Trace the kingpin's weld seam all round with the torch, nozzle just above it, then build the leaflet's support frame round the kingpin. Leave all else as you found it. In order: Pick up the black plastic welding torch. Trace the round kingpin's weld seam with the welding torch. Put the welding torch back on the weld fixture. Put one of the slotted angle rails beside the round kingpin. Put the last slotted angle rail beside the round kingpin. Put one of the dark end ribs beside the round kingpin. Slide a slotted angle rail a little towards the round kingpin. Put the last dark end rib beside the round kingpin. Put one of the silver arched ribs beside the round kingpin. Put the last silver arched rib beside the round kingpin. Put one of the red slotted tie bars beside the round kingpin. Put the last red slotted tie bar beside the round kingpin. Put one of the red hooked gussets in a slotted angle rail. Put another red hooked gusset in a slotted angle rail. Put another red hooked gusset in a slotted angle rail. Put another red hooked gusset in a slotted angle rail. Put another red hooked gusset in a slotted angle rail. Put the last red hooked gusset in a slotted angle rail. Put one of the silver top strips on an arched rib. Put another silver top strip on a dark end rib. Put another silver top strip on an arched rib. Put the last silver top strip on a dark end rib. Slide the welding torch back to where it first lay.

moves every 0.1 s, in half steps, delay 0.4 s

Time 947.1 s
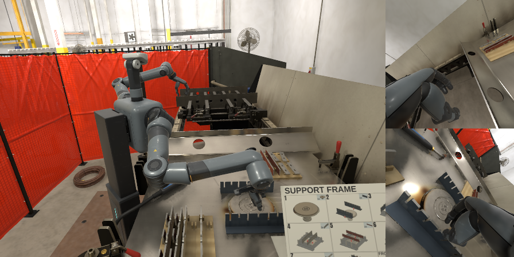C520 R561647424527596494496508600013t517532623i525561625m506561625r487540566e466602415 L478574645500600500404500472045t517484623i526422625m506423625r485422621e368552635

hold
hold
hold
R502502499
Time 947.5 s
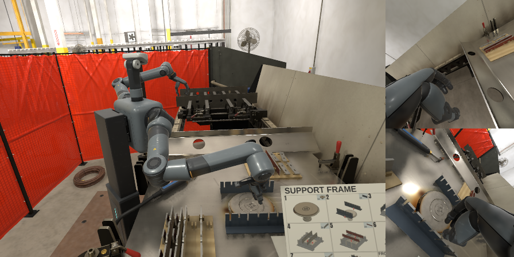C520 R561641424527596494496508600013t517532623i525561625m506561625r487540566e466600414 L478574645500600500404500472045t517484623i526422625m506423625r485422621e368552635

R502504499
hold
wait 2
R500494500e500492500 L500492500e500494500
R500478500e500478500 L500478500e500478500
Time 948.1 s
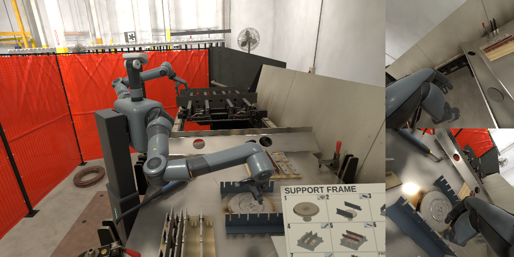C520 R561641424527596494496508600013t517532623i525561625m506561625r487540566e466601414 L478574645500600500404500472045t517484623i526422625m506423625r485422621e368552635

R500462500e500462500 L500462500e500464500
R500452500e500456500 L499452498e500456500
R500448500e500454500 L497450500e501456502
R500452500e500454500 L498454501e500454500
R500466500e500458500 L500466500e499456498
